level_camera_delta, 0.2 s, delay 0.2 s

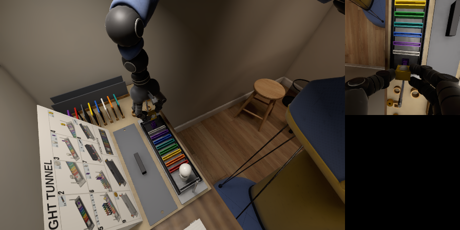R -86 531 440, 8 99 6, -86 10 -49, 26, tips 0 -24 176, 15 24 178, -15 24 178. Base. Camera 663, 1 78 62, 100 -1 0

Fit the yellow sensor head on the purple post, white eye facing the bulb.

R501515500499500500485t500510497i500491497m500492498 B500500500
